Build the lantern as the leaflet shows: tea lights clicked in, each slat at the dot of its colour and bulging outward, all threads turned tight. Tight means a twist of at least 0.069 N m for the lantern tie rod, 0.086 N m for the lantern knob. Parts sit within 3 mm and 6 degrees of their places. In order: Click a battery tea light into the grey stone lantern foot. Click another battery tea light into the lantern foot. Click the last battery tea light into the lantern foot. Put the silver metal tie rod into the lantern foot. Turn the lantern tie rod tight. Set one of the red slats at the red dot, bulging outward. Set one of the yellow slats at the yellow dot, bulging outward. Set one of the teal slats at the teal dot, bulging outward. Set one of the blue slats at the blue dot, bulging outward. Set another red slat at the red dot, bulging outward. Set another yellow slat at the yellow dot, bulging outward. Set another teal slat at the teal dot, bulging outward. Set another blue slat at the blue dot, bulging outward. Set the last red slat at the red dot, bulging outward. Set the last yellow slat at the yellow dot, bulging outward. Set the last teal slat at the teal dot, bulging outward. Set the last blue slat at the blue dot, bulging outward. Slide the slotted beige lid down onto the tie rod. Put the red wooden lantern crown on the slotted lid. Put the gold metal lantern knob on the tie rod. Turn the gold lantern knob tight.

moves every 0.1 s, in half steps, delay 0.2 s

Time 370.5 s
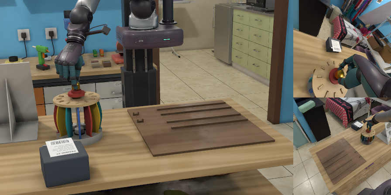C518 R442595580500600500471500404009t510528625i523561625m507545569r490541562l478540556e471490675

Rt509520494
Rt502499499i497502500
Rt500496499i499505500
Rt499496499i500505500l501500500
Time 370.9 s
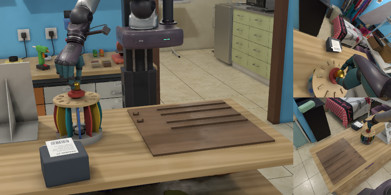C518 R442595580500600500471500404012t518527625i515562625m507545570r490541562l478540556e472490675

Rt495497500i504503500
Rt488501500i511499500
Rt484506500i515495500
Rt486508500i513493500
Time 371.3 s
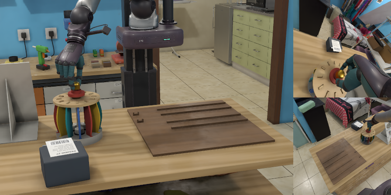C518 R443595580500600500471500404018t512523624i520567625m507545570r490541562l479540556e472490675

Rt495510500i505491499
Rt505513499i496487497
Rt513516498i491483495
Rt516511499
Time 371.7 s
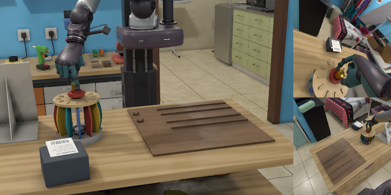C518 R443595580500600500471500404003t501533624i531557625m507545570r490541562l479540556e472490675

Ri492487495
Rt514511498i491487494
Rt514512496i491486493
Rt514514495
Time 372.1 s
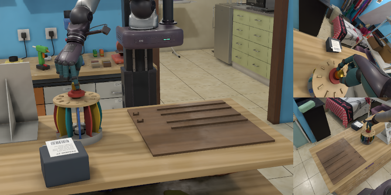C518 R442595580500600500471500404005t504531625i528558626m507545570r490541562l479540556e472490675

Rt515516495i494485493
Rt514518494i494484493
hold
Rt511520493
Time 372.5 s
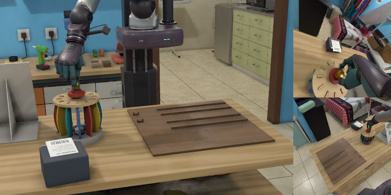C518 R442595580500600500471500404011t510527625i521562626m507545570r490541562l479540556e472490675

Rt504501499i497501499
Rt502498500i498503500
Rt501496500i498505500
Rt498497500i501503500
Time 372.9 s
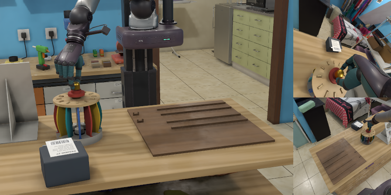C518 R442595581500600500471500404015t516525625i515565625m507545570r490541562l479540556e471490675

Rt492500500i508501500
Rt485504500i514496500
Rt484508500i515493500
Rt491509499i509492499
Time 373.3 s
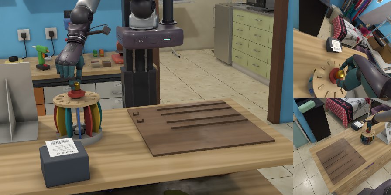C518 R443595580500600500471500404018t511523625i520567625m507545570r490541562l479540556e472490675

Rt502512499i500489498
Rt511515498i492484495
Rt513516497i490483494
Rt515510499i491487495
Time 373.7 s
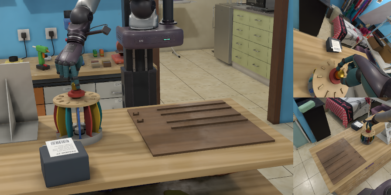C518 R443595580500600500471500404002t501533624i531557625m507545570r490541562l479540556e472490675

hold
Rt514511497
Rt513514495i493486493
Rt513516495i493485493
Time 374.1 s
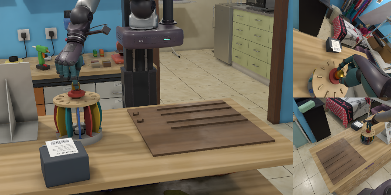C518 R442595580500600500471500404007t506530625i527559626m507545570r490541562l479540556e472490675

Rt513517494
Ri496483493
Rt509519493i497483493
Rt508520493
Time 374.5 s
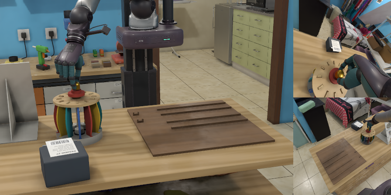C518 R442595580500600500470500404011t514527625i520562625m507545570r490541562l479540556e471490675

Rt501499500i498502500
Rt499495500i499505500
Rt498495500i500505500
Rt493497500i505503500
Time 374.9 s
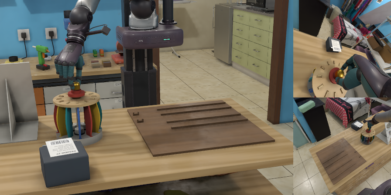C518 R442595581500600500471500404013t518526625i515564625m507545570r490541562l479540556e471490675

Rt487502500i512499500
Rt484507500i516494500
Rt488509500i512492500
Rt497510499i503490499
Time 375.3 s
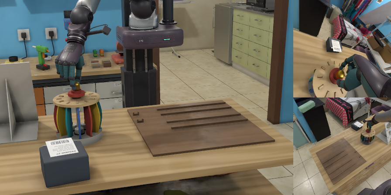C518 R443595580500600500471500404017t508524625i524567625m507545570r490541562l479540556e472490675

Rt507514499i494486497
Rt513516497i490483494
Rt515510499i492487495
Rt515510498
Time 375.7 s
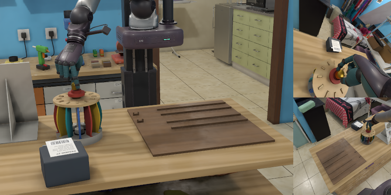C518 R443595580500600500471500404003t501533625i530557625m507545570r490541562l479540556e472490675

Ri493487494
Rt514513496i493486493
R502498503t513515495i492486493
Rt514516494
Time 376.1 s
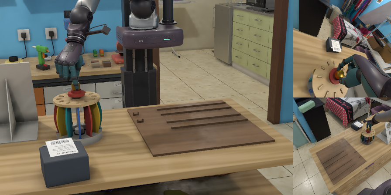C518 R442595580500600500471500404006t506530625i528559625m507545570r490541562l479540556e471490675

Rt513517494i493484493
Rt512519494
hold
Rt502500499i498501500
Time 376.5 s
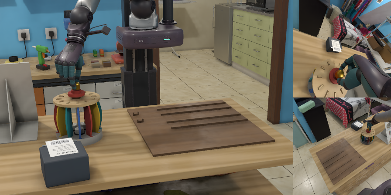C518 R442595580500600500471500404012t514527625i517562625m507545570r490541562l479540556e472490675

Rt501497499i499504500
Rt500496499i499505500
Rt496497500i503503500
Rt489500500i509500500
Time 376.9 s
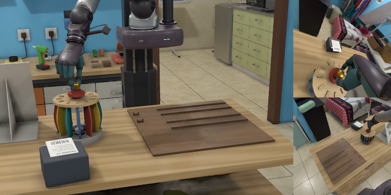C518 R443595580500600500471500404017t517524624i515566625m507545570r490541562l479540556e472490675

Rt484505500i515495500
Rt485508500i514493500
Rt493510500i507492499
Rt504513500i498488498
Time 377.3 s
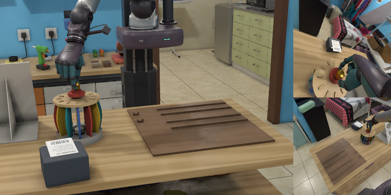C518 R443595580500600500471500404013t501526624i530563625m507545570r490541562l479540556e472490675

Rt512516498i491484495
Rt513516497i490483494
Rt515510499i492486495
Rt516510498i493486494
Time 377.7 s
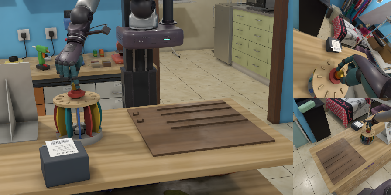C518 R442595580500600500471500404002t501534624i530558625m507545570r490541562l479540556e472490675

Rt516511497i493486493
Rt515513496i492486493
Rt515515495i492485493
hold
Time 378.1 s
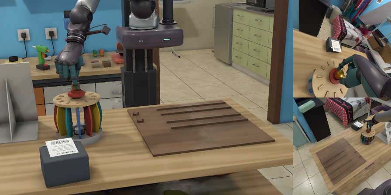C518 R442595580500600500470500404008t506530625i526560625m507545570r490541562l479540556e472490675

Rt513518494i496483493
Ri498482493
hold
Rt502498500i497502500
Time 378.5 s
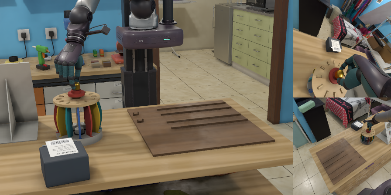C518 R442595581500600500470500404011t514527625i517563625m507545570r490541562l479540556e471490675

Rt501495500i498505500
Rt499495500i501505500
Rt493498499i507502499
Rt486503500i513497500
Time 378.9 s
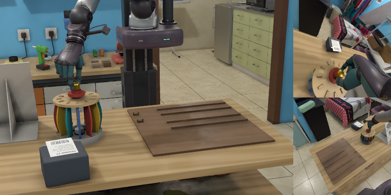C518 R443595580500600500471500404017t516523625i515567625m507545570r490541562l479540556e472490675

Rt484507500i515493500
Rt489509500i510492500
Rt499511499i501490498
Rt509515498i493486496
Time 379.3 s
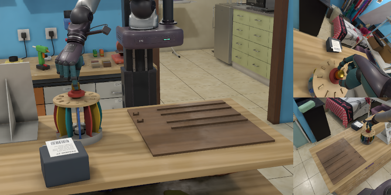C518 R443595580500600500471500404012t501527625i530563625m507545570r490541562l479540556e472490675

Rt514516497i491483494
Rt515510499i492487495
Rt515510499i492487495
Rt514511498i491487494
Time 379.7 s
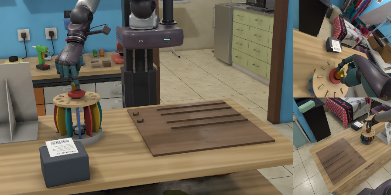C518 R442595580500600500471500404002t503534624i530557625m507545570r490541562l479540556e472490675

Rt514513496
Rt513515495i493485493
Rt513516494i494484493
Rt512518494i495484493
